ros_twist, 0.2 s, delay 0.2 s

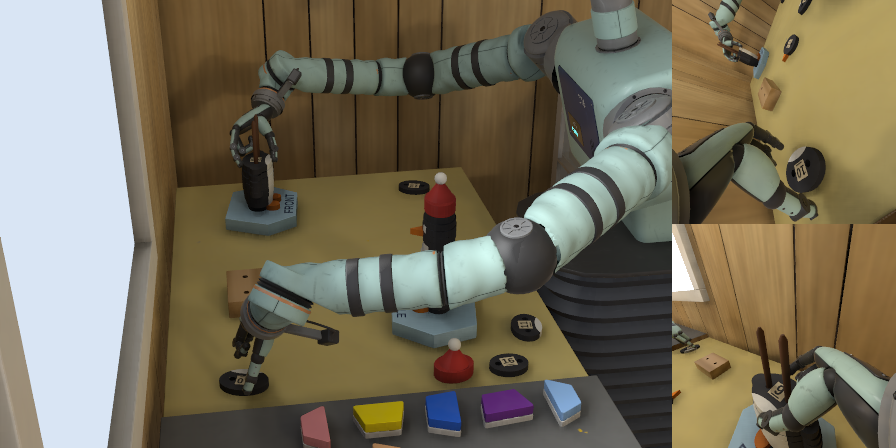R 664 -213 118, -20 72 -66, 96 26 -1, 34, tips 13 8 105, 13 71 105, 6 38 53. L 689 318 28, 34 6 -94, -16 99 0, 50, tips 13 3 104, 13 -82 105, 5 -37 62. Base. Camera 625 1424 805, -6 -89 -45, -100 8 -2

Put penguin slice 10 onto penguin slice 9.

right_twist: {linear: {x: 0.002, y: 0.000, z: 0.000}, angular: {x: 0.00, y: 0.00, z: 0.00}}
right_gripper: {position: 0.019}
right_thumb: {thumb_x: 0.000, thumb_y: -0.005, thumb_z: -0.001}
right_index: {index_x: -0.004, index_y: 0.008, index_z: 0.000}
right_middle: {middle_x: 0.000, middle_y: 0.000, middle_z: 0.000}
left_twist: {linear: {x: 0.000, y: 0.000, z: 0.000}, angular: {x: 0.00, y: 0.00, z: 0.00}}
left_gripper: {position: 0.049}
left_thumb: {thumb_x: 0.000, thumb_y: -0.008, thumb_z: 0.000}
left_index: {index_x: 0.000, index_y: 0.012, index_z: 0.000}
left_middle: {middle_x: 0.000, middle_y: 0.000, middle_z: 0.000}
cmd_vel: {linear: {x: 0.000, y: 0.000}, angular: {z: 0.00}}
